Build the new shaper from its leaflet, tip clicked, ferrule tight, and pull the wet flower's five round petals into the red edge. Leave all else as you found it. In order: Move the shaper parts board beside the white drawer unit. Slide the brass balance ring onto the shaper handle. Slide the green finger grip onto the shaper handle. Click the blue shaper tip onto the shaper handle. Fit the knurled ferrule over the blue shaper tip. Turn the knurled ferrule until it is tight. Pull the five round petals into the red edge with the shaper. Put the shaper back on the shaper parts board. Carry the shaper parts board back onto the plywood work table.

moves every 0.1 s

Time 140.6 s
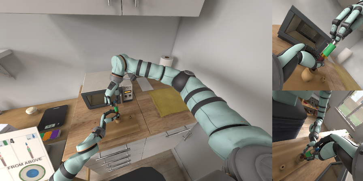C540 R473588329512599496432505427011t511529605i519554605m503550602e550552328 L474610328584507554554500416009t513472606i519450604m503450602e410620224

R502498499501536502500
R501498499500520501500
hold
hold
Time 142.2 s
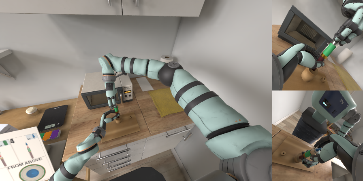C540 R473588329506600499512498401026t512520604i520559605m505558604e533542325 L474610328584507554554500416009t513472606i519450604m503450602e411620224

R500497498497445502500
R500498498497445501500
R501498498498444501500
R502498499498444500500
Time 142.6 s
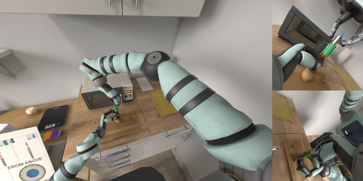C540 R473588329504600499575496434026t512520604i520559605m505558605e516529316 L474610328584507554554500416009t513472606i519450604m503450602e411620224

R502498499498444500500
R502499500498444500500
R502499500499444500500e505480495
R502498500498444500500
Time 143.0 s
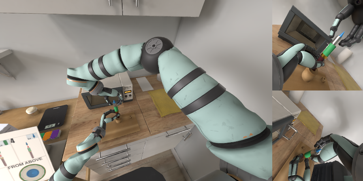C540 R473588329505600499597495524026t512520604i520559605m505558605e514520311 L474610328584507554554500416009t513472606i519450604m503450602e411620225

R502498499497445501500
R501498499497445501500
R501498499498445501500e530488509
R501499499497445501500
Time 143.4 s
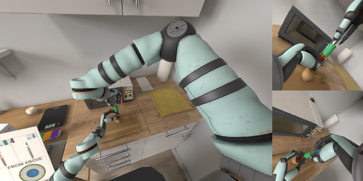C540 R473588329505600500546498589026t512520604i520559605m505558605e524512313 L474610328584507554554500416009t513472606i519450604m503450602e411620225

R502499500497445501500
R502499500497446501500
R502499499497446501500
R501498499496445501500
